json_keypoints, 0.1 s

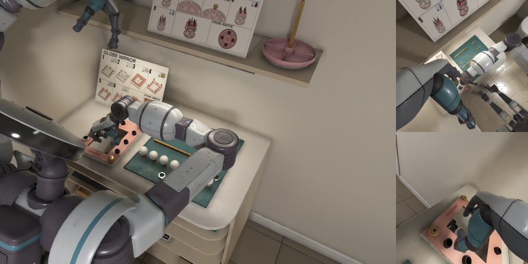R 541 221 63, 1 1 -100, -22 98 1, 25, tips 24 27 133, 25 90 135, 8 54 92. L 574 154 588, -68 0 -74, -71 27 65, 119, tips 21 14 152, 30 -130 154, 6 -130 154. Base. Camera -89 -512 1017, 65 28 -70, 42 -91 3
{"right": {"points": [539.5, 219.9, 182.8, 545.9, 199.0, 62.7, 535.9, 243.0, 63.0], "thumb": [23.9, 26.6, 133.1], "index": [24.9, 89.7, 134.7], "middle": [8.4, 54.4, 92.4]}, "left": {"points": [655.2, 154.3, 676.1, 524.7, 172.7, 632.8, 623.5, 134.9, 542.5], "thumb": [21.4, 13.6, 151.9], "index": [29.9, -129.6, 153.6], "middle": [5.8, -130.2, 154.5]}, "base": [0.0, 0.0, 0.000]}

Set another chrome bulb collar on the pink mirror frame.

{"right": {"points": [537.1, 166.8, 182.7, 542.7, 145.0, 62.7, 532.6, 188.9, 62.7], "thumb": [24.0, 26.3, 133.2], "index": [25.0, 89.8, 134.7], "middle": [8.5, 54.6, 91.7]}, "left": {"points": [655.5, 154.2, 676.1, 525.0, 172.7, 632.7, 623.8, 134.9, 542.5]}, "base": [0.1, -0.1, -0.001]}
